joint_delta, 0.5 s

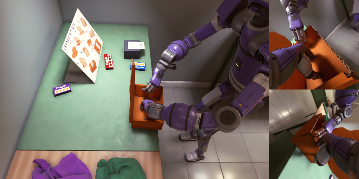R joints 41 27 -42 104 30 -51 -42, 502 -43 849, 55 -11 -83, 23 97 2, 14, tips 7 41 117, 21 72 125, 4 70 123, -12 72 121. L joints 73 34 -71 67 101 -55 -89, 534 117 818, 23 -5 -97, 16 99 -1, 56, tips 14 -13 124, 19 -83 125, 4 -84 125, -12 -85 122. Torso joints 478. Base. Camera 729 718 1773, -13 -63 -77, -99 13 6

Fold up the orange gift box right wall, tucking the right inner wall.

R498510499491504508490486t511520493i499478494m501488498r500495500 L500494497488496499496503t501502500i502500501m500500500r500500500 T499 B500500500
